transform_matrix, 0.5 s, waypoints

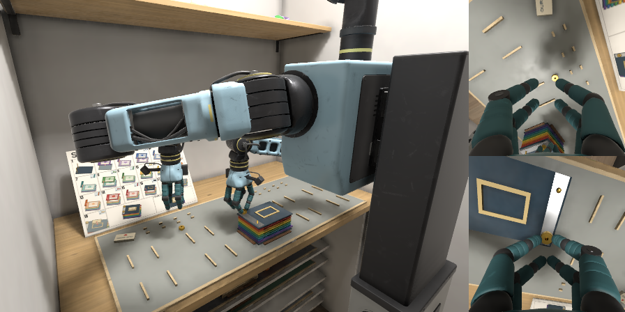R 358 69 94, 0 0 -100, -26 97 0, 13, tips 18 -15 131, 19 15 131, -19 8 129, -19 -8 128. L 456 253 127, 0 0 -100, 87 -49 0, 24, tips 18 20 131, 19 -20 131, -19 -20 131, -19 20 131. Base. Camera -256 520 501, 78 -55 -29, -58 -81 -1
right matrix: -0.966 -0.257 -0.003 0.358 -0.257 0.966 0.001 0.069 0.003 0.002 -1.000 0.094; gripper: 0.013; thumb: 0.018 -0.015 0.131; index: 0.019 0.015 0.131; middle: -0.019 0.008 0.129; ring: -0.019 -0.008 0.128
left matrix: 0.494 0.870 0.002 0.456 0.870 -0.494 -0.002 0.253 -0.001 0.003 -1.000 0.127; gripper: 0.024; thumb: 0.018 0.020 0.131; index: 0.019 -0.020 0.131; middle: -0.019 -0.020 0.131; ring: -0.019 0.020 0.131
base: 0.000 0.000 0.000

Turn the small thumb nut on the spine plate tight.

right matrix: -0.592 -0.806 -0.001 0.351 -0.806 0.592 0.002 0.079 -0.002 0.002 -1.000 0.101; gripper: 0.017; thumb: 0.018 -0.016 0.131; index: 0.019 0.016 0.131; middle: -0.019 0.009 0.129; ring: -0.019 -0.010 0.128
left matrix: 0.494 0.870 0.001 0.457 0.870 -0.494 -0.002 0.254 -0.001 0.002 -1.000 0.127; ring: -0.019 0.020 0.132
